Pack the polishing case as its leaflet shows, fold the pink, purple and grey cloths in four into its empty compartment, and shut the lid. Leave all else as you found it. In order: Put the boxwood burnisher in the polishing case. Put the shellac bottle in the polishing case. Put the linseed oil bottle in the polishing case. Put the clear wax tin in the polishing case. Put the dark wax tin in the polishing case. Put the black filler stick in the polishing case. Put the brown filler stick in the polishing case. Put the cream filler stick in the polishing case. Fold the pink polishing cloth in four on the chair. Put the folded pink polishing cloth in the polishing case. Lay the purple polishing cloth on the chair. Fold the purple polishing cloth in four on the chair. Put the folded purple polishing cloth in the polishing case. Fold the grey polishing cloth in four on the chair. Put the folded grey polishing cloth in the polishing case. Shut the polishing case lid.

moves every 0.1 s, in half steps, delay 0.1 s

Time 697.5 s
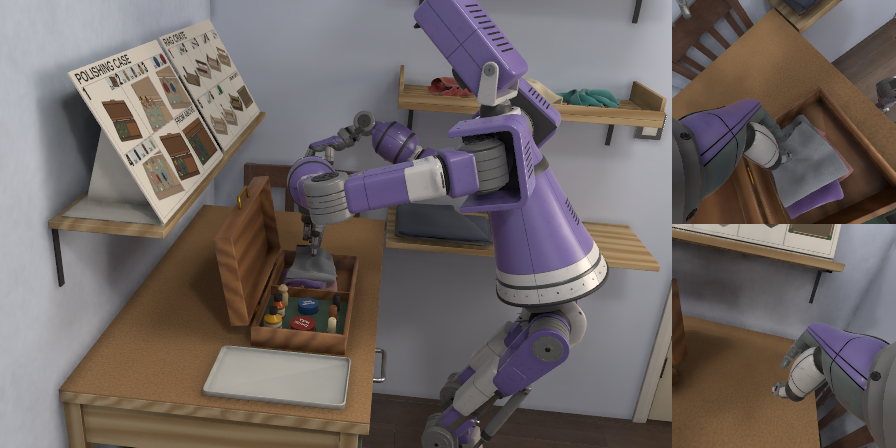C523 R489664720476589462404483521015t515526624i515568625m507544575r490540566e588651706 L494687632496591459491459409000t515460623i518447624m507455563r490457556e501621558

L502512511
L501512509
L500512507
L500512507
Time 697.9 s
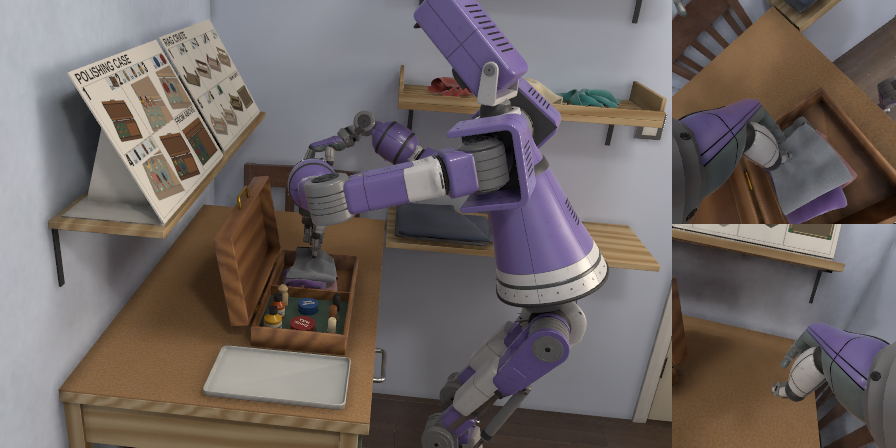C523 R489664720476589462404483521015t515526624i515568625m507544575r490540566e588651706 L494689634496591459490459409000t515460623i518447624m507455563r490457556e501622561

L501512506
L500510504
L499508503
L499506503
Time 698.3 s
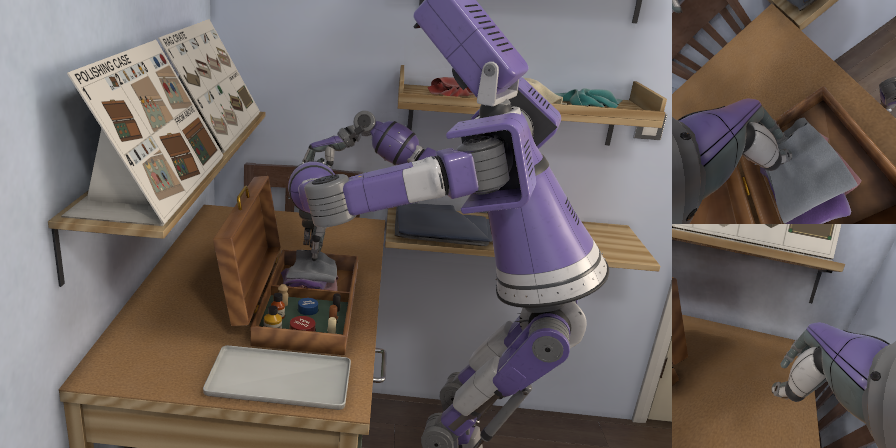C523 R489664720476589462404483521015t515526624i515568625m506544575r490540566e588651706 L494692636496591459490459409000t515460623i518447624m507455563r490457556e502623562

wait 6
Lt502486495i501514494
L501500502t502487496i501513495
Lt503488495i502512495
L500500504t502493498i501507498m500501503r500501503
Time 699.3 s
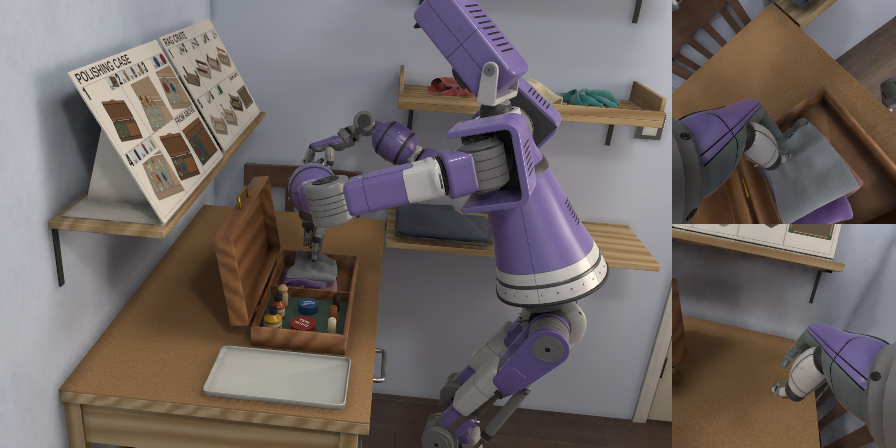C523 R489664720476589462404483521015t515526624i515568625m506544575r490540566e588651706 L494692636496591459491459409000t514460623i517446624m507455563r490457556e502624562

Lt501502500i499498500m500500505r500501505
L500498504t501507501i498493501m500501510r500503507
Lt501508501i499492501r500502507
L500498504t501508501i499492501r500501505
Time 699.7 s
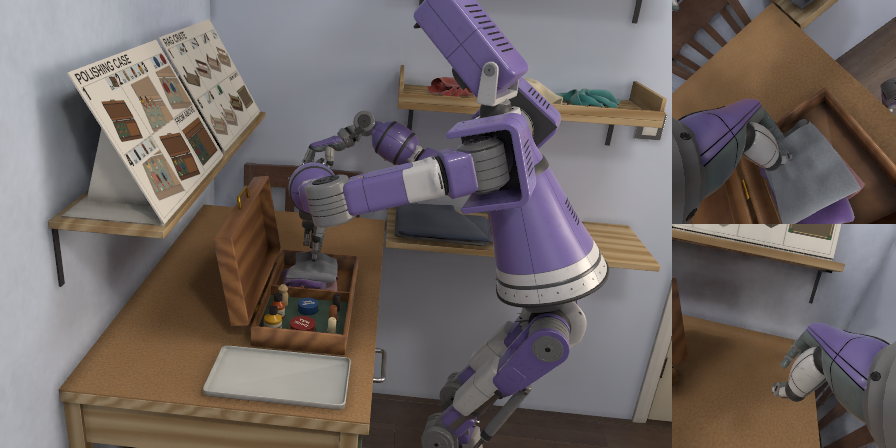C523 R489664720476589462404483521015t515526624i515568625m506544575r490540566e588651706 L494692637496591459491459409000t515464624i516442625m507456570r490460562e502624563

Lm499500502
L499500503t500504500i500497500
L499500503i500497500
L500500504t500503500i500496500
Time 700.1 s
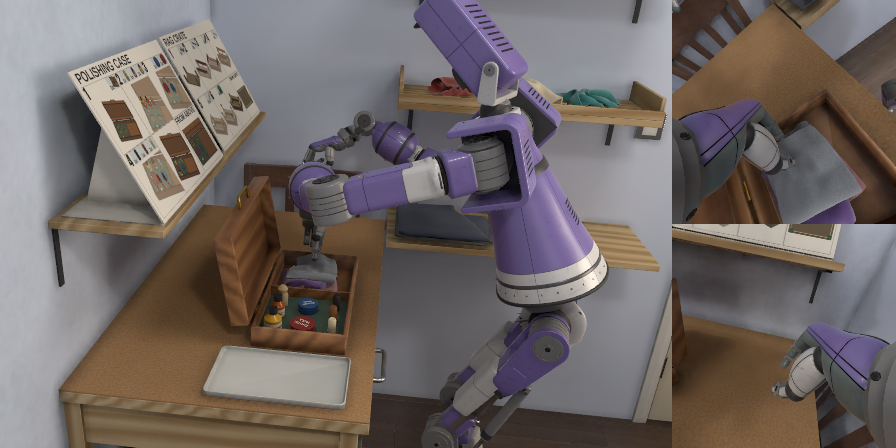C523 R489664720476589462404483521015t515526624i515568625m506544575r490540566e588651706 L494692638496591459490459409009t515471624i516436625m506456574r490460566e502624564

L500498504
L501492509t500502500
L501486513
L502486515
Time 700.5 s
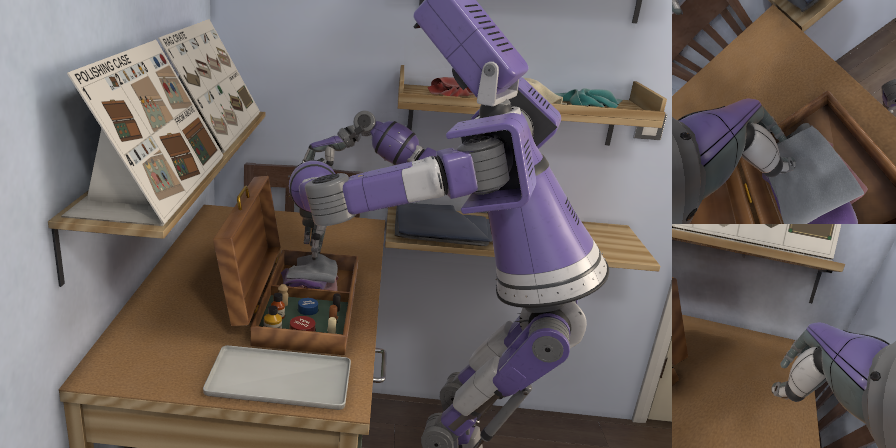C523 R489664720476589462404483521015t515526624i515568625m506544575r490540566e588651706 L494691639496591459491459409014t515473624i516433626m506456574r490460566e502623566

L502486515
L501484513
L500480514e496484512
L501474513504500500500
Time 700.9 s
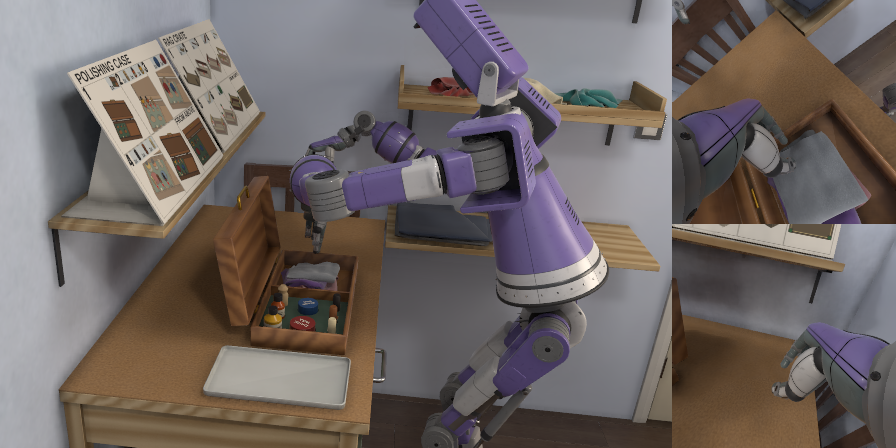C523 R489664720476589462404483521015t515526624i515568625m506544575r490540566e588651706 L495687642496591459491459409014t515474624i516433626m506456574r490460566e501621568

L502464511509500499500
L501458509512500500500
L500454507513500499500
L500456507513500499500
